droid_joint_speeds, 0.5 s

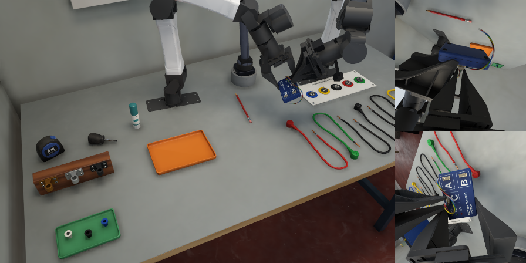R joints 66 -5 112 39 94 -96, 266 31 156, 28 49 -83, -24 -80 -55, 54. L joints 28 5 96 66 33 -64, 288 43 182, -28 -80 -53, 96 -24 -15, 10. Camera 1023 -448 751, -71 17 -68, 26 97 -2

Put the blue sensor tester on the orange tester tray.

[0.00, 0.00, 0.00, 0.00, -0.04, 0.01, 0.41, 0.00, 0.00, 0.00, 0.00, 0.02, 0.04, 1.00]
